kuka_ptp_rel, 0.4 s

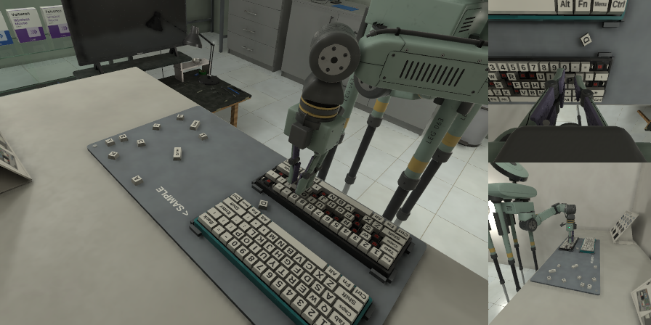R joints -80 107 76 128 -111 -90 -58, 578 79 66, 0 0 -100, 14 -99 0, 16. Torso joints 619. Camera 949 334 440, -51 -59 -62, -79 60 8

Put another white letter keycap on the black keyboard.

PTP_REL {A1 0.01, A2 -0.40, A3 0.68, A4 0.58, A5 0.72, A6 0.45, A7 -0.36}
GRIP(13.0)
